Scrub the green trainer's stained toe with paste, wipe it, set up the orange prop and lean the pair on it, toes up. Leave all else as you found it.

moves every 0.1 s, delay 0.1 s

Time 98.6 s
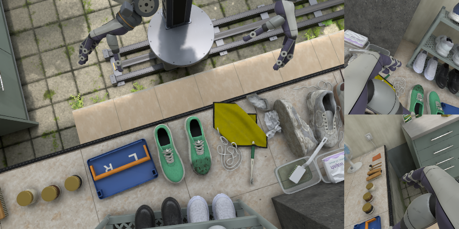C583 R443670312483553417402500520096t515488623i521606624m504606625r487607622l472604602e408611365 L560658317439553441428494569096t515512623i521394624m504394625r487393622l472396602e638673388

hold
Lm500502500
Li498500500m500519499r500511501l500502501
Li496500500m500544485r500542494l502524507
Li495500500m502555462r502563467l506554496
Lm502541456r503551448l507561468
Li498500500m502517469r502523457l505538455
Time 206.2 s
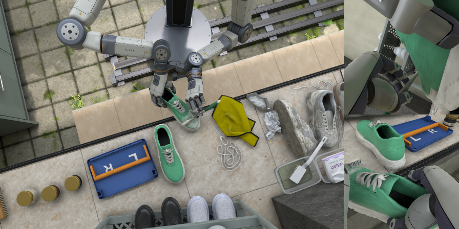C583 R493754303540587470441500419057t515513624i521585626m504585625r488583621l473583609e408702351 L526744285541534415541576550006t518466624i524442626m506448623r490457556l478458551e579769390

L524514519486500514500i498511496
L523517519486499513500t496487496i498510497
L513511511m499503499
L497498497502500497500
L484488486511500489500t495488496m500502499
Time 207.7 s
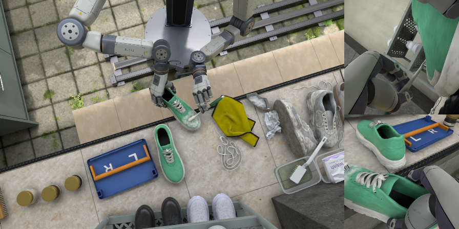C583 R493754303541587470441500419057t515513624i521585626m504585625r488583621l473583609e408702351 L532747291536528411528588538007t517466625i524441626m506448623r490457556l478458551e583771399

L509507509488498513500i499508497
L502501504490497513500t495491497
L500498501491497512500
L501498499491497513500
L500498499491497513500
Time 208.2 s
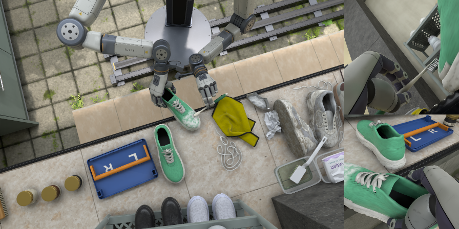C583 R493754303541586470441500419057t515513624i521585626m504585625r488583621l473583609e408702351 L537750295534517408505598520006t515466625i524444625m506446624r490457556l478458551e582771402

L500495496492497512500t499491497i499505499m500504498
L501490491494497511500
L502490490497497508500
Lt502493498i499502499m499504498
L500499499t502494498m499503498l501500501
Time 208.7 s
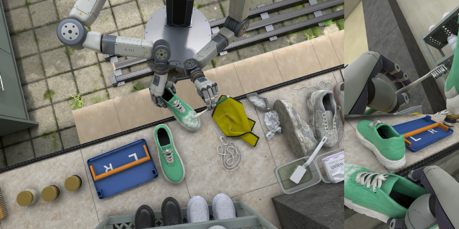C583 R493754303541586470441500419057t515513624i521585626m504585625r488583621l473583609e408702351 L537747292536513408484598507006t513466624i524445625m507445624r490457556l478458551e575772397

Lr500501501l501501501
Lt501493498
Lt502489497i499505498m500505498
L498500498505501495500t502488497i499506498r499500499e508497495
L495500496510501491500t502487496m500506497
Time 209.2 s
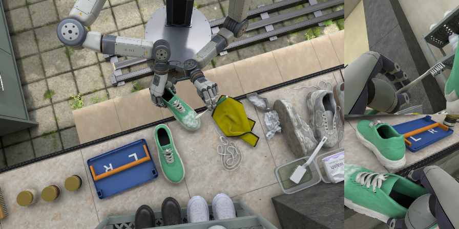C583 R493754303541586470441500419057t515513624i521585626m504585625r488583621l473583609e408702351 L537746291537513408484598507006t514466624i524445625m506446624r490458557l478459552e574772397

L494500495512501488500t502488497r500499499l500499499
L494501495512501488500t502489497
L497501496510502488500
L500501499508504489500t502490497i499505498m499505498
L501502500507505488500i499504498m499504498
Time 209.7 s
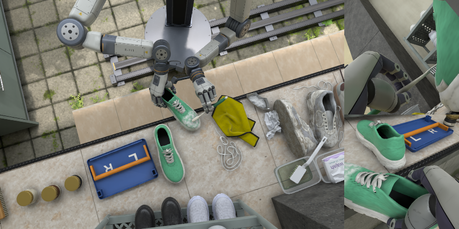C583 R493754303541586470441500419057t515513624i521585626m504585625r488583621l473583609e408702351 L535747289538523411503596526006t515466624i524445625m506446624r490457556l478458551e577771397

L501502501507505488500t501491497
L500501501507505488500
L499500499508504488500t500489497i498507498
L491496492511502488500t499486496i498510497m500504498e501497490
L483491485513501487500t499482494i497512496m500505498e489497479
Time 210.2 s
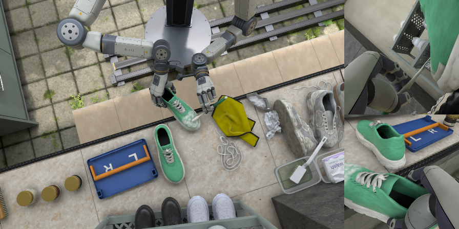C583 R493754303541586470441500419057t515513624i521585626m504585625r488583621l473583609e408702351 L535748289536527411525589537006t518466624i524442626m506448623r490457556l478458551e584770398

L476490480514501486500t498482494m500504498
L478493482512501487500t497484494i498511496
L495499496504500496500t497486495i499510497m500502499
L513506511494500507500t497487496i499509497
L523510519488500513500t497488496
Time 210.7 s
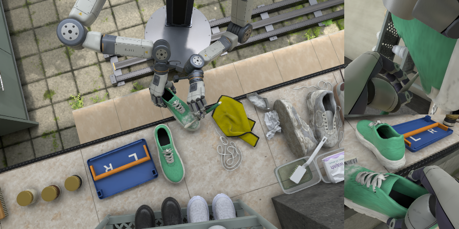C583 R493754303540587470441500419057t516513624i521585626m504585625r488583621l473583609e408702351 L527744283541536416541575552005t518466624i524442626m506448623r490457556l478458551e578768389

L525513520486500514500t496489496m500502499
L523515518485500513500i498509497
L519515515487500511500t495490497m500501500
L505505504497500502500t495489497
L490492491508500493500t495488496i499510496m500502499
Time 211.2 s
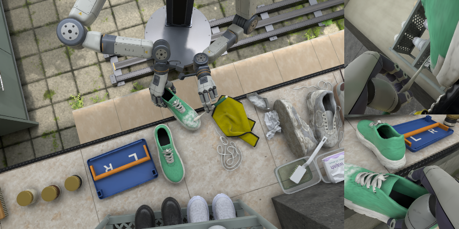C583 R493754303541587471441500419057t515512624i521585626m504585625r488583621l473583609e408702351 L537750291534524409522592533006t518466624i524442626m506448623r490457556l478458551e586770401

L480485483513500487500
L477487482514500486500t496489496i499508497m500501499e480499476
L477490481514500486500e482495471
L480494483512501487500t495488496e488492470
L495500496503501496500t496486496i498510497e501496491
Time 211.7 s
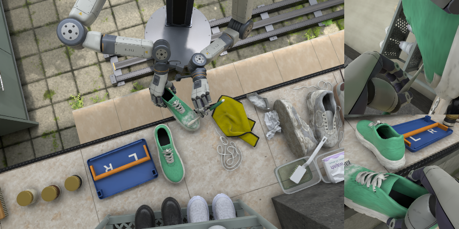C583 R493754303540587470441500420057t516513624i521585626m504584625r488582621l473583609e408702351 L529745284540534415537579549006t517466624i524442626m506448623r490457556l478458551e578770392

L513506511494500507500t496485495i498511496m499503499e513503515
L523510519488500513500e519505528
L524512520486500514500t495488496i498511496e520503528
L523516519486500513500m500503499e520501524
L521516517486500513500t495489496m500502499
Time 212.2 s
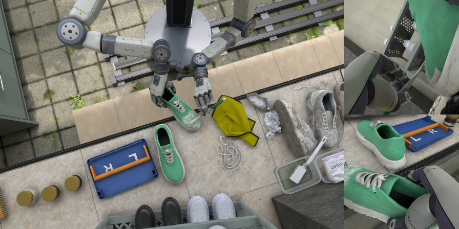C583 R493754303541587470441500419057t515512624i521585626m504585625r488583621l473583609e408702351 L533747288537530412529586541006t517465624i524441626m505448623r490457556l478458551e583770397

L514511512487499513500i499510497
L505503505489497513500
L500499501491496513500t495489496
L500498500492497513500i498508497
L500498500492497513500
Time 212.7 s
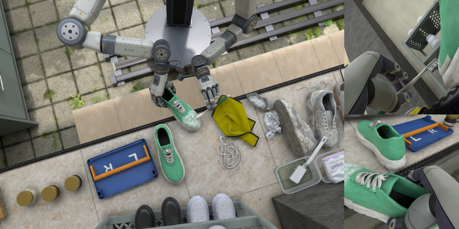C583 R493754303541586470441500419057t515513624i521585626m504585625r488583621l473583609e408702351 L539751293534518408506597522006t515466624i525444626m505447623r490457556l478458551e584771401

L500497498492497513500
L501493493495497513500t500488496m500505498
L502490489498497513500t502487496e488499487
L502492492500498508500t502489497i499505499e495498489
L501497497t502491498i499504499m500505498
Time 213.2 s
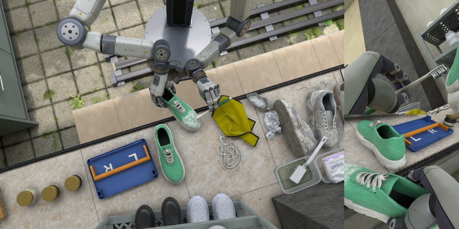C583 R493754303541586470441500419057t515513624i521585626m504585625r488583621l473583609e408702351 L539748290535516408482598511005t513466624i524446625m506445624r490457556l478458551e577771397

hold
Li499504498m500504498
Lt501492498
L498500499502500497500t501493498i499503499m500503499
L496501497504500493500l500500501
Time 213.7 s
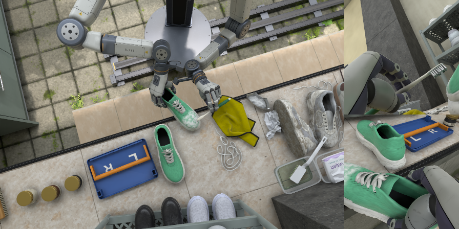C583 R493754303541586470441500419057t515513624i521585626m504585625r488583621l473583609e408702351 L540747289535518408480597511006t514466625i524445625m506446624r490457556l478458551e577771396

L494502495505501490500t501493498r500501501
L494502494506501488500l501501501
L495502495507502488500t502494498
L498501498509503488500
L500501500511504488500
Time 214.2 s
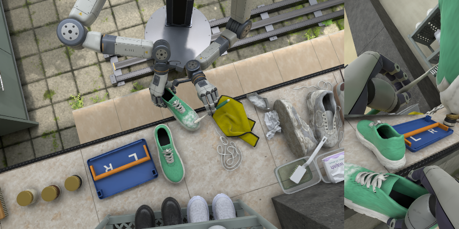C583 R493754303541586470441500419057t515513624i521585626m504585625r488583621l473583609e408702351 L537748287537520409497598521006t514466624i524445626m506446624r490458557l478459552e578770395

L501500500511505488500t501492498
L501500500511505489500t501491498i499505498m500503498
L501501500511505488500
L495498496511504487500t499490497i499507497r499499499l500499499
L487493489512502486500t498489497i498508497
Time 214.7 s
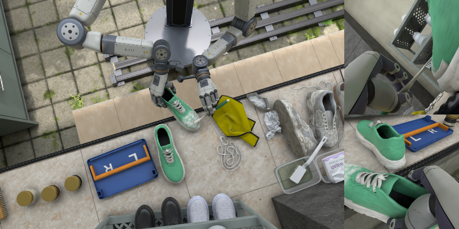C583 R493754303541586470441500419057t515513624i521585626m504585625r488583621l473583609e408702351 L537748287535530411519590539006t517467625i524443626m506448623r490458557l479459552e584770397

L479490483513501486500t497488496i498509497
Rt498528495m500491499 L475491480514501485500t497487496i498510497e482493468
L485496488e490495480
L505503503498500502500e504501505
L519508515491500511500
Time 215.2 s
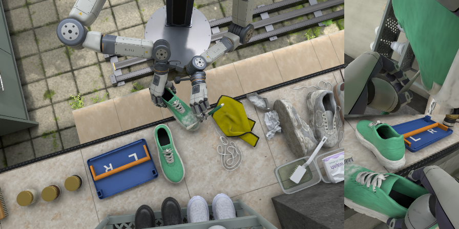C583 R493754303540587470441500420057t516512624i521585626m504584625r488583621l473583609e408702351 L529745280541539418539574555006t517466625i524443626m506448623r489457556l478458551e579767386

L524511520488500514500t497488496i499510496
L525514520487500515500
L523517519486500514500t496489497i498509497m500501500
L514512510
L497498497502500497500i498510497
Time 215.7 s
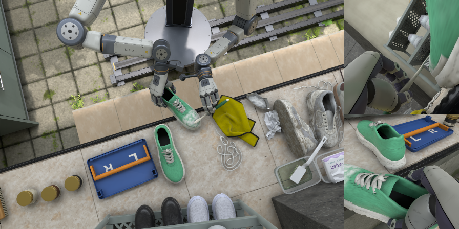C583 R493754303541586470441500419057t514512624i521585626m504584625r488583621l473583609e408702351 L539750289533530411520590538006t518466625i524442626m506448623r489457556l478458551e586770400

L484487486510500489500t495489496
L478485483513500485500t495490497i499509497e482498476
L477489481514500485500t495491497i499508497m500500501e482496471
L477492480514500485500t496492497
L487497489508500491500i499507497m500499500
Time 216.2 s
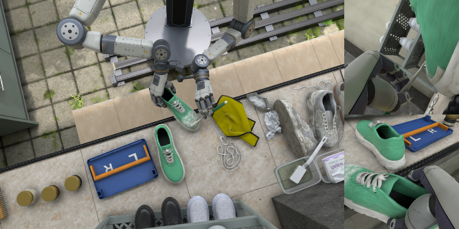C583 R493754303541586470441500420057t515512625i520585626m504584625r488583621l473583609e408702351 L532746283538536415533580549007t517467625i524442626m506448623r489457556l478458551e580769392

L505503505498500502500t496493498i499507498
L519509516491500511500t497491498m500501500
L524512520487500514500t497488496i498510497m500503499
Rt501529494i500486499 L524514519487500514500t496488496
L523517519487500514500t495490497i498510497m500502499
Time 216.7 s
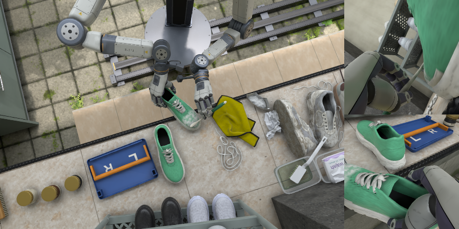C583 R493754303541586470441500419057t514512624i521585626m504585625r488583621l473583609e408702351 L534747285537535414529584546007t517466625i524441626m506447624r489457556l478458551e581770396

L518514514487499514500t495491497i499509497m500500499
L510508508488498514500t495492497i499508497
L503501503490496514500m500499500
L500499501491495514500
L500498500492495514500t498489496i498508497m499503499
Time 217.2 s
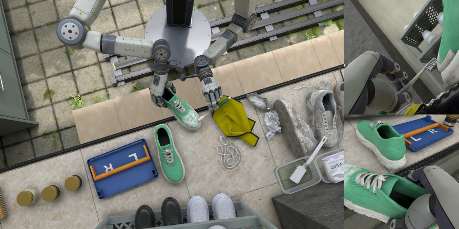C583 R493754303541586470441500419057t514512624i521585626m504585625r488583621l473583609e408702351 L541751291532524408504596527007t515466624i524443626m506446623r489457556l478458551e583771403

L500498499492496514500t500487496i498509497m499505498
L501495496495496514500t501486496m499506498e487500490
L502491491500497514500t502485495i498508497m500508497e492497485
L502491490503498512500t502490497i499505498m500505498e495497486
L501495494503499506500t502491497
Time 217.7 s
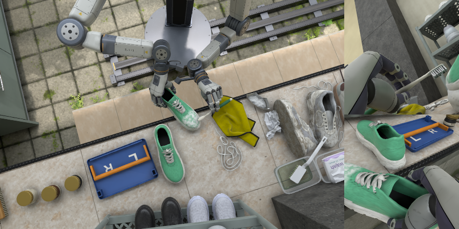C583 R493754303541586470441500419057t515512624i521585626m504585625r488583621l473583609e408702351 L541749289533523408478596517005t513465624i524445625m506445624r489457556l478458551e576772398

Lt502491498
Rt502528494 Lt502492498i499504499m500504498
hold
L500500500500500499500
L498500498503500495500t502492498
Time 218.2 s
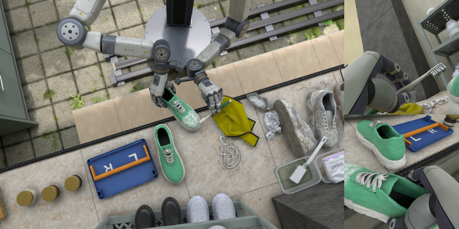C583 R493754303541586470441500419057t516513624i521585626m504585625r488583621l473583609e408702351 L541748287532527409473594519006t514466624i524445626m506445624r489457556l478458551e575771396

L495501496505500490500t502493498m500503498
L493501495506500488500i499504498
L493502495507501488500l500501501
L496501497508503488500r500501501
L499501499509506488500t502491498
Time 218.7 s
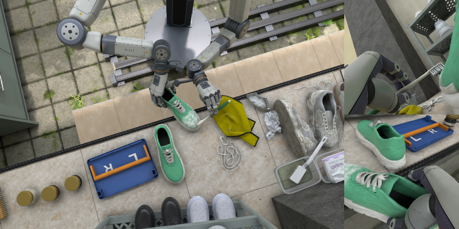C583 R493754303541586470441500419057t516513624i521585626m504585625r488583621l473583609e408702351 L539749285536530412487595527006t515466624i524445625m506446624r489457556l478458551e575771395

L501502500510507488500t502490497i498505498m499504498r500500499l501500500
L501501500510507488500i498506498r500499499
L501501500510507488500
L499500499509507488500t500489497i499508497l500499499
L492496493510505487500t499487496i498510497m500503499
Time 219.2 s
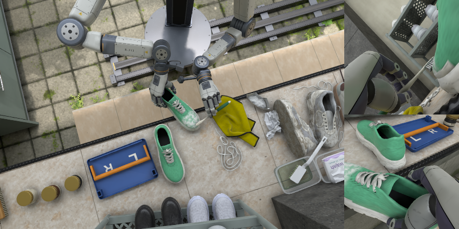C583 R493754303541586470441500419057t516513624i521585626m504585625r488583621l473583609e408702351 L539749285534537414512589543006t517466624i524443626m506447623r490457556l478459552e583770396

Rt499528495 L484491486510502486500t498485495i498511496m500503499
L478491483510501484500i498512496e487493470
L480494485509501485500i499511496m500502499
L495499496503500496500t497486495i499510496m500501499
L511505509496500508500t497487496m500501500
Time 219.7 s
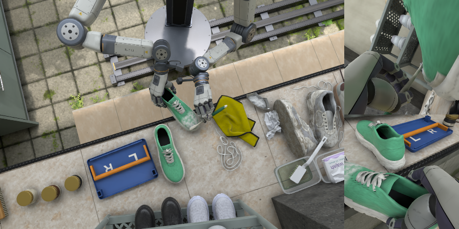C583 R493753303540587470440500420057t517513625i521585626m504584625r488582621l473583609e408702351 L532746279540542419535575556006t518466625i524443626m506449623r490457556l478458551e581767386

L520510516492500514500t496488496m500501500
L522512517491499515500
L521514516490500515500t495487496
L518514514491500512500t495488496
L505504504498500503500
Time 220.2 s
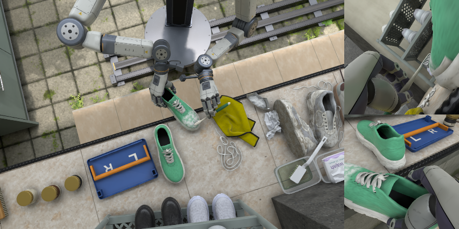C583 R493754303541586470441500419057t515512625i521585626m504585625r488583621l473583609e408702351 L539750285532539414517587546006t518466624i524442626m506448623r490457556l478458551e585769397

L492493492505499492500
L482488485509500486500
L479489483510501485500
L479491484510501484500
Rt497528494i500485499 L482494486509501486500t494488496
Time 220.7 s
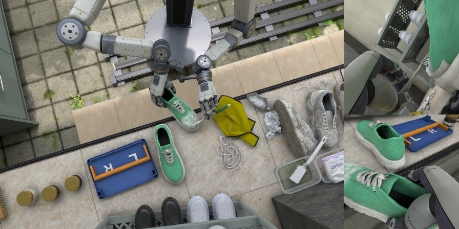C583 R493754303541586470441500420057t516513625i521585626m504584625r488582621l473583609e408702351 L536747282536541416526582551006t518466625i524442626m506448623r490457556l478458551e582769392

L496500497503500496500
L511506509496500508500e510503514
L521510515492500514500
L523512516490499515500
L522514517490500514500
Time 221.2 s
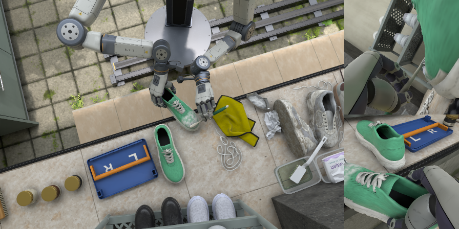C583 R493754303540586470441500420057t515513625i521585626m504585625r488583621l473583609e408702351 L535747282536542417526581552006t517466624i524442626m506448624r490457556l478458551e582769392

L519515516490500514500
L513509510490497514500
L505503504490495514500
L501499501490494514500
L500498501490493514500
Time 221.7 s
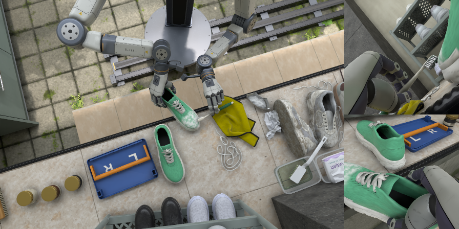C583 R493754303540586470441500420057t515513625i521585626m504585625r488583621l473583609e408702351 L542752288529534411502593536006t516466624i524443625m506447624r490457556l478458551e583771402

L500496501490493515500
L498493502490494513500t498489497m500504498e489499489
L495486507490495508500e498497486
L492478512489496502500t502489497i498505499m500506497e499498490
L490474515489497499500t503492498i499502499m500504498e496499495
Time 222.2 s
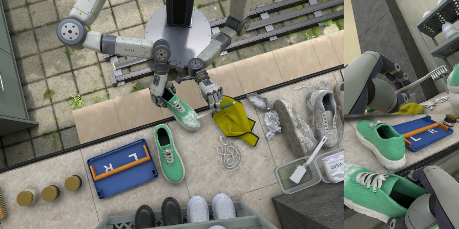C583 R493754303541586470441500419057t515513624i521585626m504585625r488583621l473583609e408702351 L541748289532525409478596518005t511466624i524447624m506445625r490457556l478458551e577772398

L489474514490497499500t503493498i499502499e498498492
L494484509493498499500t503493498m500503499l501500501
L498494503r500500501l501501501
Li499504499
Lt501492498i499505499m500504498
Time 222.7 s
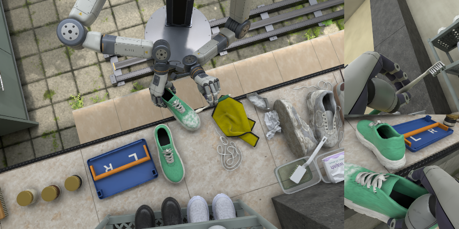C583 R493754303541586470441500419057t514513624i521585626m504585625r488583621l473583609e408702351 L537738294536511407478598503006t514466624i524445625m506445624r490457556l478458551e576771395

Lr500500499
L512498501503500504500t502492498i499505498l500499499
L533493502507498510500m499503499
L550490502510497514500t502493498i499504498
L555489501511497515500l500500501e518499513
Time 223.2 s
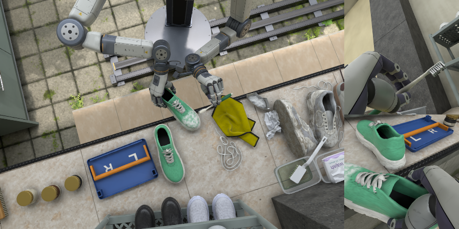C583 R493754303541586470441500419057t514513624i521585626m504585625r488583621l473583609e408702351 L543737295536518408472596508006t514467625i524445625m506446624r490457556l478458551e578771398

L554490495512497517500t502491497m500503498e514498504
L552490485514496519500t502489497i499505498m500504498e504497491
L544491472515495520500t502487496i498507497m500505497l501500500e492495474
Rt500528494 L532493459515495521500t502485496i498508497m500506497e482491457
L522495449515496521500t503485495e486482444
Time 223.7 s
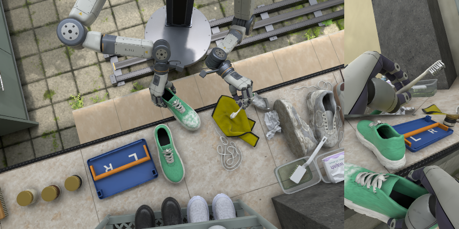C583 R493754303541586470441500419057t514513624i521585626m504585625r488583621l473583609e408702351 L570733290531548418443578525006t515466624i524445625m506446624r490457556l478458552e582770396

L517496445515496520500t503484495l500500499e491474438
L515497444514496519500t503485495e490468439
L514497443514496519500t502486496e494462442
L514497443514496520500e496455444
L515497443514496519500e500448447
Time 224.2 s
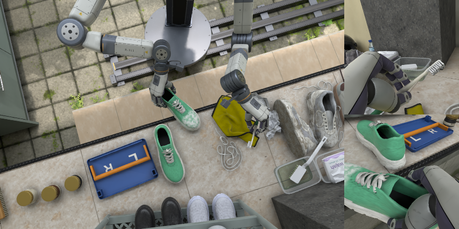C583 R493754303541586470441500419057t514513624i521585626m504585625r488583621l473583609e408702351 L579732263513575435419545536005t515466624i524445625m506446624r490457556l478458551e577756367

L514501445514496519500t502487496i498507497m499505497e496446452
L514507447513497517500t503488497i498507498m499505498e496444458
L511517456510498514500t503489497i499506498e498452470
L509526470506498508500e499470483
L506533481502498503500m500504498e497488493
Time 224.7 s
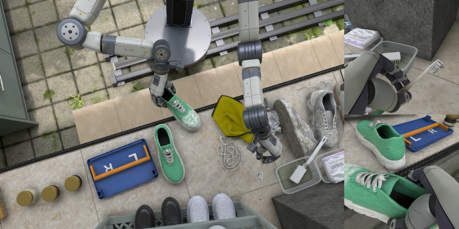C583 R493754303541586470441500419057t514513624i521585626m504585625r488583621l473583609e408702351 L585736237490588454408509538005t515466625i523445626m506446624r490457556l478458551e576730344

Rt501528494 L503537487500499501500t502491497
L503533492i499505498m500503498
L502525496t501492497
L501518499t501494498i499503499m500501499l501500501
L500515500t502492498i499504499m500502499r500500501
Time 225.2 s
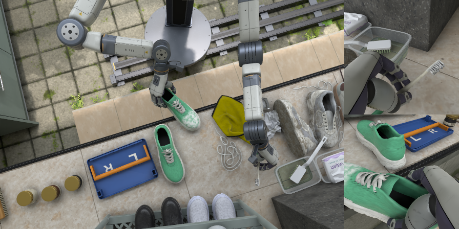C583 R493754303541586470441500419057t515513624i521585626m504585625r488583621l473583609e408702351 L587752230487589456407505537006t515466624i524445625m506446624r490457556l478458551e575728343

L500515500t502489497i498505498m500504498
L500514500t502488496i498507497r500500499
L500511500t502489497r500500499
Ll500500499
Lt502488497
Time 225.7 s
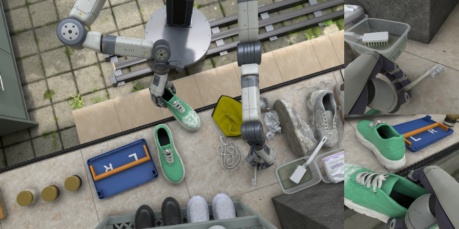C583 R493754303541586470441500419057t515513624i521585626m504585625r488583621l473583609e408702351 L587759230488589456407505537005t516466624i523444625m506446623r490457556l478458551e574729344

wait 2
L500500500t501491497i499506498m500503499
Lt500497499i500502499m500501499
Lt500501500i500499500m500499500
Lt500503500i500497500m500497500
Lt500505500i500495500m500495500
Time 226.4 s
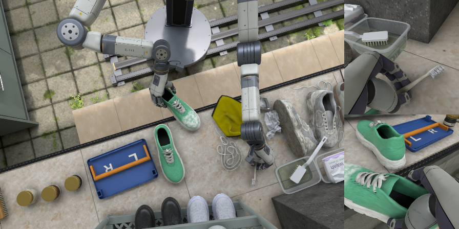C583 R493754303541586470441500419057t515513624i521585626m504585625r488583621l473583609e408702351 L587759230488589456407505537007t515467625i524443625m506446623r490457556l478458551e574729344

Lt500509500i500489500m500489502r500500503l500502504
Lt500505500i500491500r500501504l500501503
Lm500493502r500502507l501502506
Li500499500r500501504l501500503
Lr500499503l500500503
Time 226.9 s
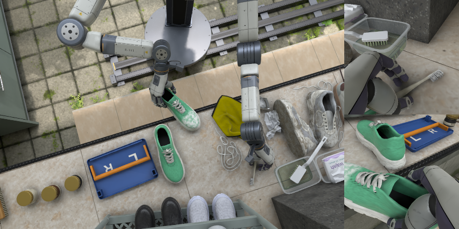C583 R493754303541586470441500419057t515513624i521585626m504585625r488583621l473583609e408702351 L587759230488589456407505537026t515474625i524433625m506434625r490459560l478460555e574729344

Lm500499500r500500502l500500502
hold
hold
L499482503t500511500i500488500m500488500r500501501l500500501
L497465508501500500500t500513500i500487500m500487500r500500502
